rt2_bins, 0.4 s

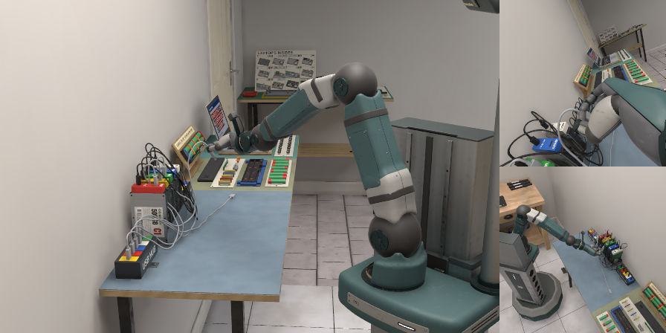R 75 -661 230, 57 -74 -37, -80 -59 -6, 0, tips 18 39 106, 19 53 108, 7 44 66. Base. Camera 1084 701 681, -63 -72 -29, -75 66 -2

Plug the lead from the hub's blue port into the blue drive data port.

0 158 106 134 111 72 125 255 128 128 128 128 128 128 128 128 128 128 128 128
